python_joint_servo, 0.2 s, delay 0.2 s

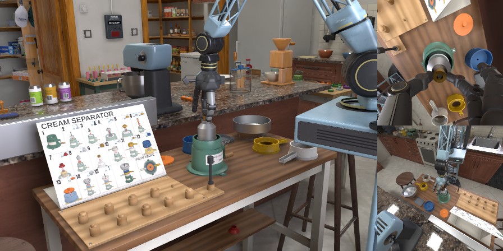R joints -27 25 -19 121 15 32 34, 607 97 219, 6 0 -100, 80 -59 4, 26, tips 0 -27 175, 30 95 176, 0 22 178, -30 95 176. Torso joints 564. Base. Camera -263 1158 573, 65 -71 -28, -74 -67 -3
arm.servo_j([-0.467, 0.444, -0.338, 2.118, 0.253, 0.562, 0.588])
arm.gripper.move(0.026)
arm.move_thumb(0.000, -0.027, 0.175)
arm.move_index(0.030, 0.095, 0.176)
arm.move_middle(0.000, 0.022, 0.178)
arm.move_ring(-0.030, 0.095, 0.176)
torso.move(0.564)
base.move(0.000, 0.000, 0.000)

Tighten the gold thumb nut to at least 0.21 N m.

arm.servo_j([-0.680, 0.498, -0.577, 2.101, 0.392, 0.620, 1.249])
arm.gripper.move(0.011)
arm.move_thumb(0.000, -0.014, 0.171)
arm.move_middle(0.000, 0.002, 0.170)
